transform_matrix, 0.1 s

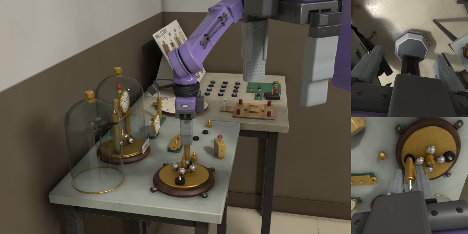R 392 -381 105, -1 1 -100, 53 85 0, 25. L 531 125 414, 0 0 -100, 0 -100 0, 94. Base. Camera 836 473 551, -40 -84 -37, -90 44 -2
right matrix: -0.847 0.531 -0.005 0.392 0.531 0.847 0.007 -0.381 0.008 0.003 -1.000 0.105; gripper: 0.025
left matrix: 1.000 0.000 0.000 0.531 0.000 -1.000 0.000 0.125 0.000 0.000 -1.000 0.414; gripper: 0.094
base: 0.000 0.000 0.000

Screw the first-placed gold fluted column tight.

right matrix: -0.993 -0.121 -0.009 0.393 -0.121 0.993 0.002 -0.381 0.009 0.003 -1.000 0.106
left matrix: 1.000 0.000 0.000 0.531 0.000 -1.000 0.001 0.125 0.000 -0.001 -1.000 0.414
